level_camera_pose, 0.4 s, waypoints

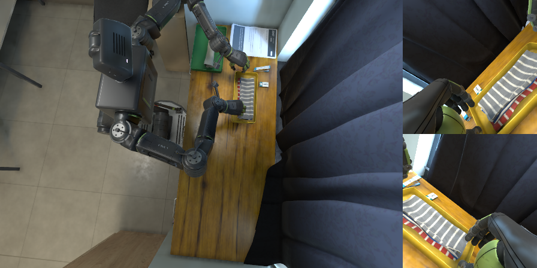R 177 1030 351, 14 98 13, 99 -15 5, 34, tips 14 22 124, 21 72 125, 4 72 125, -12 72 122, -28 74 109. L 205 1029 574, 18 98 2, -94 17 28, 35, tips 15 -22 124, 21 -72 125, 4 -72 125, -13 -72 122, -28 -74 109. Base. Camera 1922, 0 98 20, 100 0 0
R544758338514598513599485505034t500500500i500500500m500500500r500500500l500500500 L551757394518598502406517528035t500500500i500500500m500500500r500500500l500500500 B500500500

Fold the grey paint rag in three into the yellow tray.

R543757336514598512599485506040t500496500i500503500m500503500r500503500l500503500 L550756393518598502406517528040t500504500i500497500m500497500r500497500l500496500
